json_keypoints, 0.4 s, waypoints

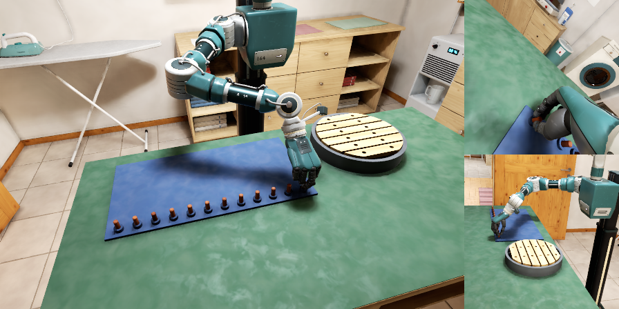R 624 -58 45, -1 0 -100, 99 10 -1, 6, tips 15 33 125, 24 52 126, 6 56 126, -10 41 66, -22 39 59. Base. Camera 1127 -379 586, -78 17 -61, 24 97 -4
{"arm": {"points": [624.4, -58.2, 165.1, 610.9, -59.4, 45.2, 636.4, -56.8, 45.1], "thumb": [15.1, 33.0, 125.0], "index": [24.0, 51.6, 125.8], "middle": [6.4, 55.5, 126.0], "ring": [-10.2, 40.7, 66.2], "little": [-21.7, 39.5, 59.3]}, "base": [0.0, 0.0, 0.000]}

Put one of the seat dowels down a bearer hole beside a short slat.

{"arm": {"points": [620.3, -35.8, 224.3, 609.5, -36.9, 104.4, 629.4, -34.3, 104.2], "thumb": [15.0, 39.2, 122.7], "index": [22.9, 47.4, 124.6], "middle": [6.1, 51.5, 123.9], "ring": [-10.2, 40.7, 61.5], "little": [-20.9, 39.5, 55.8]}}
